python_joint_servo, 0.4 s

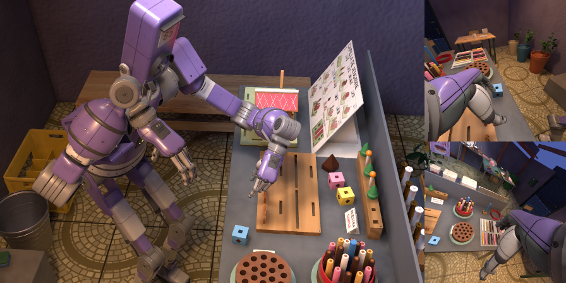R joints 148 62 -64 108 -86 110 -134, 417 -270 1284, 0 0 -100, 100 0 0, 96, tips 15 -12 123, 21 106 124, 4 106 125, -13 107 122. L joints 66 28 -26 101 82 -94 -7, 449 64 935, -40 -21 -89, -47 88 0, 39, tips 15 -10 125, 15 -83 125, 6 -44 74, -10 -40 66. Torso joints 413. Base. Camera 1034 -948 2171, -44 60 -66, 82 57 -3
right.servo_j([2.585, 1.087, -1.113, 1.886, -1.510, 1.928, -2.343])
right.gripper.move(0.096)
right.move_thumb(0.015, -0.012, 0.123)
right.move_index(0.021, 0.106, 0.124)
right.move_middle(0.004, 0.106, 0.125)
right.move_ring(-0.013, 0.107, 0.122)
left.servo_j([1.148, 0.489, -0.455, 1.762, 1.433, -1.637, -0.127])
left.gripper.move(0.039)
left.move_thumb(0.015, -0.010, 0.125)
left.move_index(0.015, -0.083, 0.125)
left.move_middle(0.006, -0.044, 0.074)
left.move_ring(-0.010, -0.040, 0.066)
torso.move(0.413)
base.move(0.000, 0.000, 0.000)

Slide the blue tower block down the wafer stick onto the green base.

right.servo_j([2.585, 1.087, -1.112, 1.886, -1.508, 1.928, -2.342])
left.servo_j([1.291, 0.221, -0.648, 1.367, 1.325, -1.567, -0.390])
left.gripper.move(0.038)
